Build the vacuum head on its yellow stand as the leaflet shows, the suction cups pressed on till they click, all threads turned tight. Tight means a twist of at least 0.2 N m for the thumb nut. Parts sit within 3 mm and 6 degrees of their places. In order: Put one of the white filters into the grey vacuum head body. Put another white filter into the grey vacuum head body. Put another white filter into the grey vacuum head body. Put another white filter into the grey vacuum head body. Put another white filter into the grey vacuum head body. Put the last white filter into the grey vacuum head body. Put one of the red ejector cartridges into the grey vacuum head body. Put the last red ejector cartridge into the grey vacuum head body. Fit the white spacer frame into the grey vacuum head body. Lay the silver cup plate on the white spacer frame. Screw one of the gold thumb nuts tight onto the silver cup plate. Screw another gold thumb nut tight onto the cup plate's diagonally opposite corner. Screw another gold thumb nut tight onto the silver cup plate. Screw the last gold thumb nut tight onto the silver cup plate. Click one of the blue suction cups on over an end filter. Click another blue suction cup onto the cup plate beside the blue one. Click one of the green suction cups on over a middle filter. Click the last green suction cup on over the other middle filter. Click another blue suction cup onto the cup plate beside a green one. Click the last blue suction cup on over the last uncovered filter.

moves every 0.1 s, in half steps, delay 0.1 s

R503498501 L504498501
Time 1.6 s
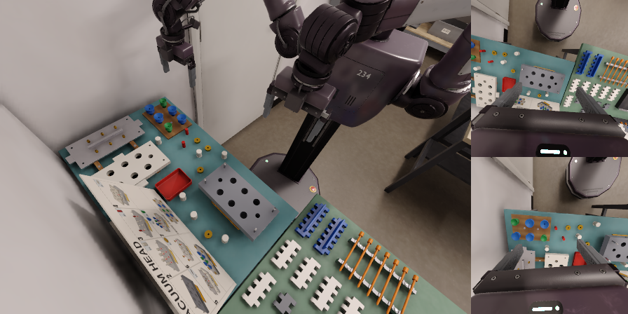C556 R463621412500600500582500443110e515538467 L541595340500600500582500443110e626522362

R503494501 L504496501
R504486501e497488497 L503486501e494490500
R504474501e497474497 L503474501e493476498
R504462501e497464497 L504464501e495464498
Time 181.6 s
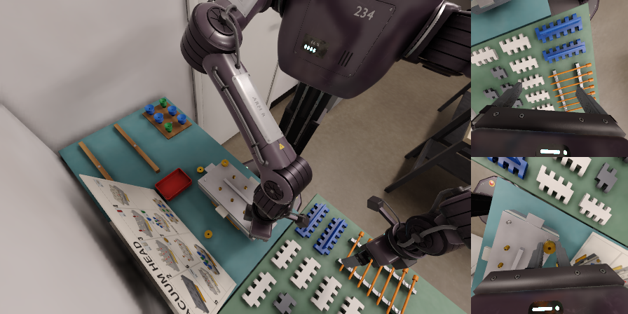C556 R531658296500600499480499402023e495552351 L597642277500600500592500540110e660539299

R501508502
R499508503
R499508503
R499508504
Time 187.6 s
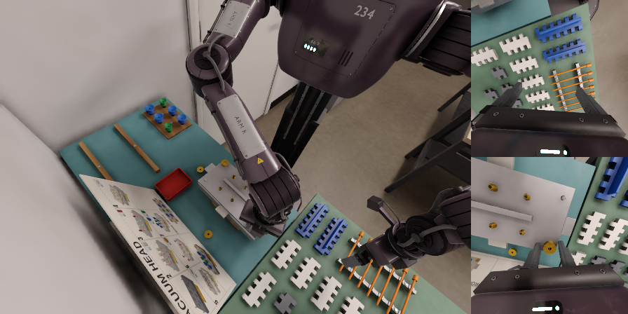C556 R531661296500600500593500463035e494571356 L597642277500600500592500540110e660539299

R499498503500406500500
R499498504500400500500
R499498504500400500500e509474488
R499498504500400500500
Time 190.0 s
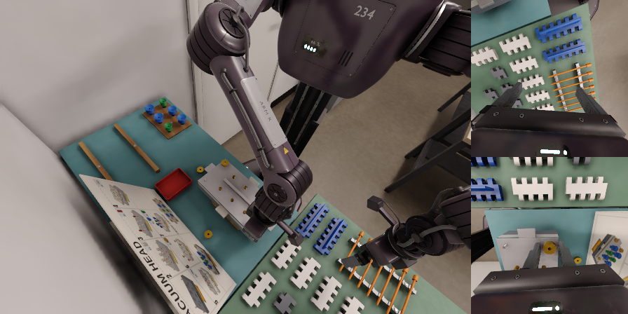C556 R532661296500600500442499419035e498551350 L597642277500600500592500540110e660539299

R499498503500490500500
hold
R499498503500500500482
hold
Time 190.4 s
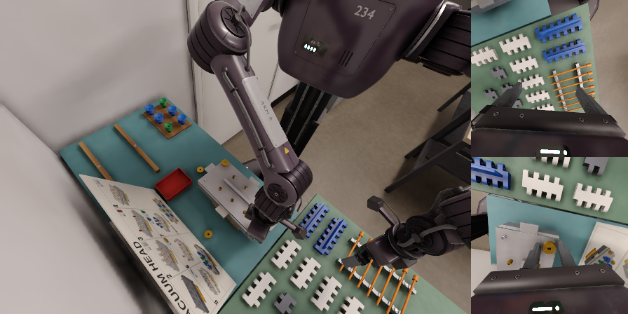C556 R531661296500600500455500411035e498550350 L597642277500600500592500540110e660539299

hold
R499498504
hold
hold
R499498503499506498492
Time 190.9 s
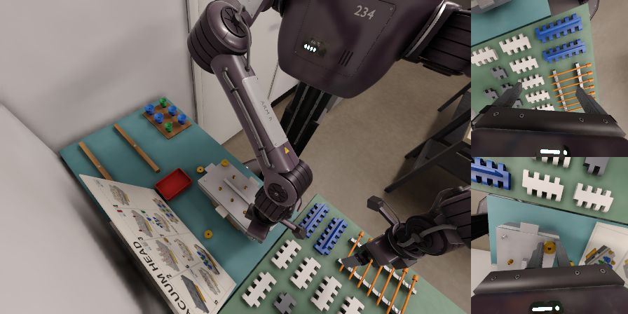C556 R531661296500600500455500411023e498550350 L597642277500600500592500540110e660539299

R499498503499530498500
R499498503498556501500
R499498503498580501500
R499498503500596500500
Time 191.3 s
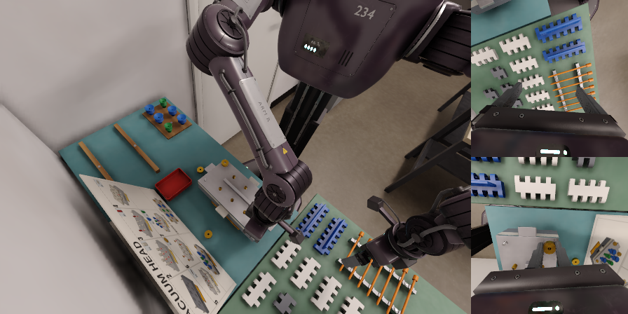C556 R532661296500600500436500423023e497552350 L597642277500600500592500540110e660539299

R499498503500602500500
R499498503498604501500
R499498503500604500500
R499498503500604500500
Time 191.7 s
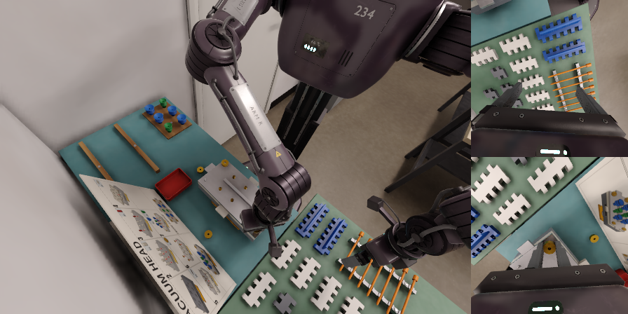C556 R532661296500600500400500498023e495561352 L597642277500600500592500540110e660539299

R499498503498604501500
R499498503498604501500
R499498503500604500500
R499498503500604500500
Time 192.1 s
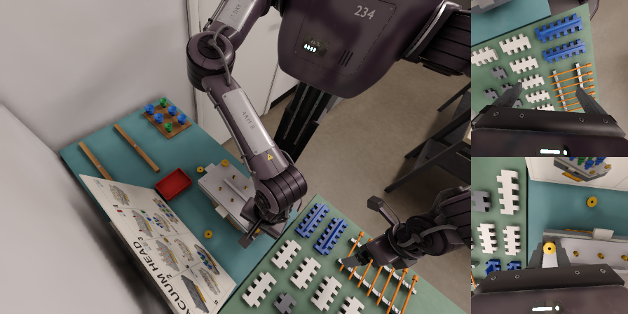C556 R532661296500600500429500570023e494567354 L597642277500600500592500540110e660539299

R499498503500604500500e507516502
R499500503500602500500e506506500
R499500503500604500500e506498498
R499500503500604500500
